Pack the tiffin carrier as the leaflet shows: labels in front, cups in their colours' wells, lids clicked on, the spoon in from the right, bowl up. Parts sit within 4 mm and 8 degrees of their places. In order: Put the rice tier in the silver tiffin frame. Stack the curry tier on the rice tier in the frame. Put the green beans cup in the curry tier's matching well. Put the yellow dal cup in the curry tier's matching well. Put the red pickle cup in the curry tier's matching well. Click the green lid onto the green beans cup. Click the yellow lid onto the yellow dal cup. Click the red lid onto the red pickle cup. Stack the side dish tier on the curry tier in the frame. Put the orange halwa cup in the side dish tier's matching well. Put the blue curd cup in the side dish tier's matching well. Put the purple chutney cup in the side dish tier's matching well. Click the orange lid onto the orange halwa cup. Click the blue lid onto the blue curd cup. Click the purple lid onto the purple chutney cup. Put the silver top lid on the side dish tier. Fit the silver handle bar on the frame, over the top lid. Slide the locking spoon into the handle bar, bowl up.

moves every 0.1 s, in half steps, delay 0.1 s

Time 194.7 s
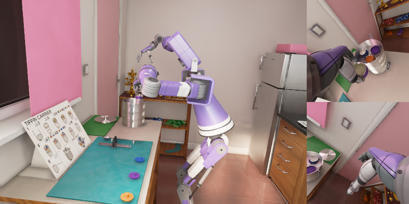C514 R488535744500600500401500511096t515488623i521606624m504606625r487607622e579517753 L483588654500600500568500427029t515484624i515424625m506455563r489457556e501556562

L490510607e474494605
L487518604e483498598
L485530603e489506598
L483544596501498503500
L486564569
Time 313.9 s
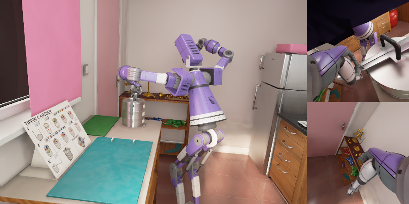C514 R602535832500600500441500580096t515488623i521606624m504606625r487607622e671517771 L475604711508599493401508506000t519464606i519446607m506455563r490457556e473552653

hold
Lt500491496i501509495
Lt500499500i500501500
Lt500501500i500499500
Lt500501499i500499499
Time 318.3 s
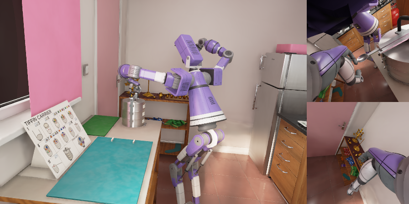C514 R602536832500600500441500580096t515488623i521606624m504606625r487607622e671517771 L471605730508599494401508506010t517471606i518435608m506457574r490460566e472551673

L500500489
L500500489
L498500489
L498500489
L500500489
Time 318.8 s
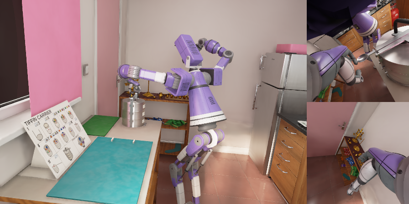C514 R602536832500600500441500580096t515488623i521606624m504606625r487607622e671517771 L471605727508599494401508506010t517471606i518435608m506457574r490460566e472551670

L500500489
L500500489
L500500489
L498500493
hold
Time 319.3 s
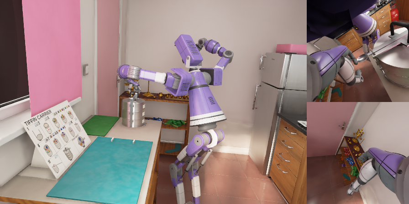C514 R602536832500600500441500580096t515488623i521606624m504606625r487607622e671517771 L470605724508599494401508506010t517471606i518435608m506457574r490460566e472551667

hold
hold
L503494522t499505501i499495500e500490523
L504484542t499510501i499490500e504484542
L504458548t498512502i498487501
L506436544t499510501
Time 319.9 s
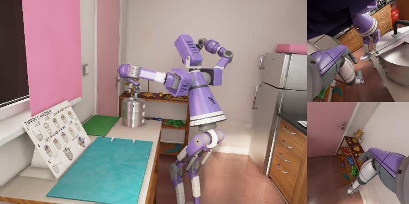C514 R602535832500600500441500580096t515488623i521606624m504606625r487607622e671517771 L471603729508599494401509506017t517476607i517430608m506457574r490460566e472550672

L505436534
L503452522
L500476511
hold
hold
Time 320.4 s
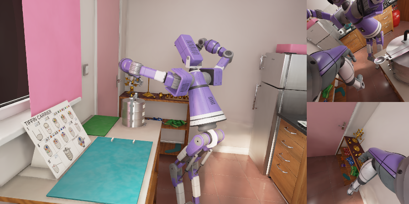C514 R602536832500600500441500580096t515488623i521606624m504606625r487607622e671517771 L472590737508599494401508506032t516485608i516421609m506457574r490460566e474545680

L500500500
hold
hold
hold
hold
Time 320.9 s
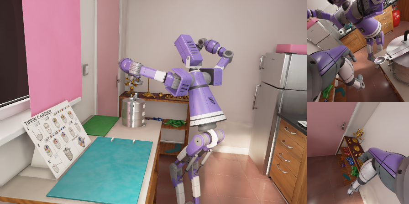C514 R602536832500600500441500580096t515488623i521606624m504606625r487607622e671517771 L472590737508599494401508506032t516485608i516421609m506457574r490460566e474545680

hold
hold
hold
hold
hold
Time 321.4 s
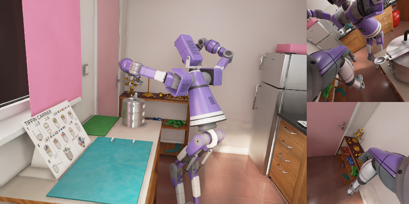C514 R602536832500600500441500580096t515488623i521606624m504606625r487607622e671517771 L472590737508599494401508506032t516485608i516421609m506457574r490460566e474545680

done
